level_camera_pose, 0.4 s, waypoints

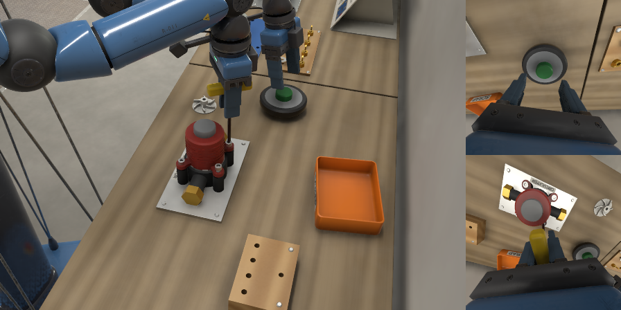R 2 552 703, 0 100 0, -30 0 95, 22. L 129 617 900, 18 98 -12, 55 0 84, 66. Base. Camera 711, 1 70 72, 100 -2 0
R500638426500600500470500595022 L532654475518598488555500584066 B500500500

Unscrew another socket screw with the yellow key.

R500638426500600500554500584000 L532654475517598489555500584066 B500501500
